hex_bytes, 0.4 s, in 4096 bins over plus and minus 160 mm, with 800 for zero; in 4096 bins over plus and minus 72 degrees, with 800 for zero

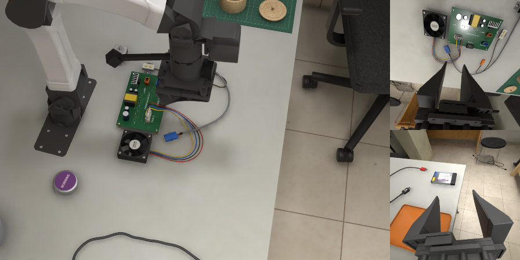R -196 1046 46, 90 44 5, 13 -14 -98, 75. L -22 1060 700, 4 100 -1, 19 0 98, 36. Camera 1184, 3 86 50, 100 -3 0

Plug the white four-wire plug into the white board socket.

done
